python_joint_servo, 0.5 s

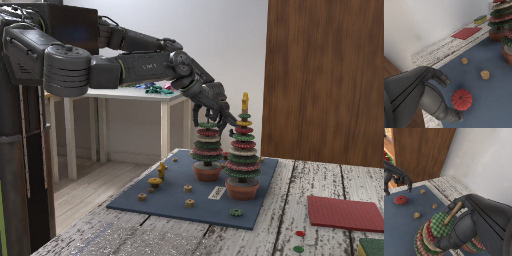R joints 71 32 -80 99 56 -56 56, 553 -7 174, -10 27 -96, 94 34 0, 50, tips 12 7 104, 20 69 105, 5 70 105, -8 36 47, -18 35 42. L joints 71 55 -100 90 70 -23 41, 564 217 61, -6 -33 -94, -98 18 0, 58, tips 13 -4 105, 20 -75 105, 6 -74 106, -8 -34 55, -18 -33 50. Torso joints 746. Base. Camera 843 -1085 409, -29 93 -22, 95 30 1
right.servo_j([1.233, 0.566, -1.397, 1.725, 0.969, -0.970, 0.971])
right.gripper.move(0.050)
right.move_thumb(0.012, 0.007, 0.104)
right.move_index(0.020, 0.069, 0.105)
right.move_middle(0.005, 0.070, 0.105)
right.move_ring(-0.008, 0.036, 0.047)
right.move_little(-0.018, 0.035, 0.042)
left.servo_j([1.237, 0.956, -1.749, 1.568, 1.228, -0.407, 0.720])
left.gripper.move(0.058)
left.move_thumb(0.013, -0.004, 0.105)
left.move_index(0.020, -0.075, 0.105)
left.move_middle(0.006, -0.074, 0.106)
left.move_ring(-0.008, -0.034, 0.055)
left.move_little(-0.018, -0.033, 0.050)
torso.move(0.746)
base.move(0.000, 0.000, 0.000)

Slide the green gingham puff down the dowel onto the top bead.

right.servo_j([1.231, 0.564, -1.398, 1.722, 0.966, -0.968, 0.971])
right.gripper.move(0.058)
right.move_thumb(0.012, 0.002, 0.104)
right.move_index(0.021, 0.076, 0.105)
right.move_middle(0.005, 0.075, 0.105)
right.move_ring(-0.008, 0.035, 0.047)
left.gripper.move(0.057)
left.move_middle(0.006, -0.075, 0.105)
left.move_little(-0.017, -0.033, 0.050)
